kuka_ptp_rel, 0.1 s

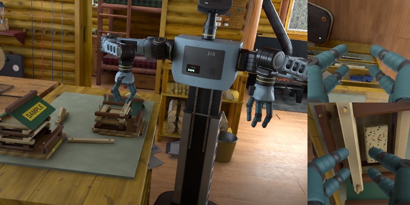R joints 68 86 -65 134 -89 93 -51, 343 -301 152, 0 0 -100, 16 -99 0, 28, tips 18 -22 130, 19 22 130, -19 22 130, -19 -22 131. L joints 94 55 -79 91 -87 104 59, 505 288 236, 0 0 -100, 93 37 0, 32, tips 19 24 131, 19 -24 131, -19 -24 131, -19 24 131. Torso joints 773. Base. Camera 1575 269 629, -89 -31 -34, -35 93 8

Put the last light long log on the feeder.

R: PTP_REL {A1 2.22, A2 -1.61, A3 -1.80, A4 -2.79, A5 -0.36, A6 0.46, A7 2.73}
R: GRIP(31.2)
L: PTP_REL {A1 -0.07, A2 0.10, A3 -0.02, A4 0.14, A5 -0.02, A6 -0.09, A7 0.03}
L: GRIP(31.9)
